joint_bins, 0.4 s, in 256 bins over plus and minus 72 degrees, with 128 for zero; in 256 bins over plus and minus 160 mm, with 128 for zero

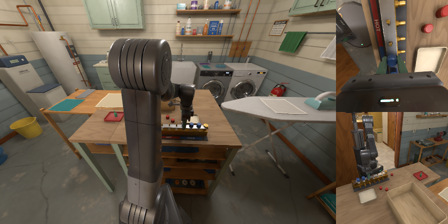R joints 36 22 91 0 67 77, 366 -305 945, 0 0 -100, 92 -40 0, 27. Torso joints 357. Base. Camera -87 -32 1415, 76 -28 -58, -35 -94 0

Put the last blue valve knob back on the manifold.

128 128 128 128 128 128 94 128 128 128 128
